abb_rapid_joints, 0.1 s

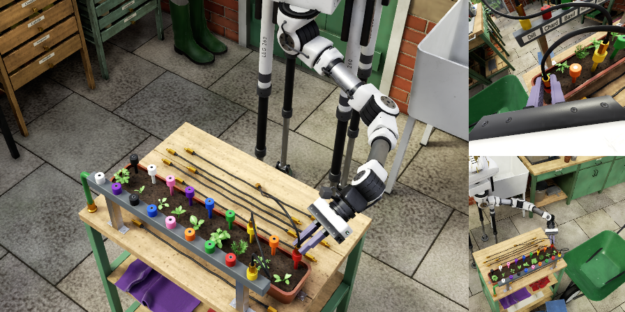R joints -71 73 70 72 73 56 47, 898 271 985, 73 -48 -49, -56 -83 -2, 14. Torso joints 639. Base. Camera 1743 504 2199, -63 -30 -72, -43 90 -1
MoveAbsJ [-70.9,73.2,69.8,72.1,72.9,55.8,47.1], vmax, fine, tool0;
g_MoveTo 14.4;
Set_torso [639.2];
Set_base [0.0,0.0,0.0];

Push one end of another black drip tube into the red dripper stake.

MoveAbsJ [-70.9,73.1,69.9,72.1,72.9,55.7,47.2], vmax, fine, tool0;
g_MoveTo 25.4;
